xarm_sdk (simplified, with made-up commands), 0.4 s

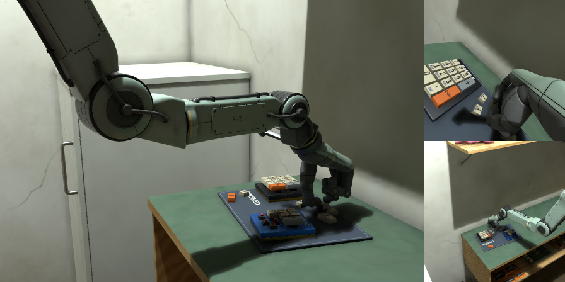R 703 71 10, 1 0 -100, 100 8 1, 3, tips 22 40 128, 24 71 130, 8 52 81, -13 49 72. Camera 62 -713 394, 42 88 -23, 90 -44 -2
arm.set_servo_cartesian([703.0, 71.5, 9.9, 179.7, 0.1, 94.6])
arm.set_gripper_position(21)
arm.move_thumb(22.1, 39.6, 128.4)
arm.move_index(24.5, 70.8, 130.3)
arm.move_middle(7.9, 52.3, 81.2)
arm.move_ring(-13.3, 48.7, 72.4)

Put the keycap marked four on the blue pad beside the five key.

arm.set_servo_cartesian([662.2, 62.8, 40.5, 179.7, 0.1, 86.9])
arm.set_gripper_position(0)
arm.move_thumb(22.5, 43.6, 126.7)
arm.move_index(25.1, 67.2, 128.5)
arm.move_middle(7.9, 53.4, 77.8)
arm.move_ring(-13.3, 50.3, 69.3)
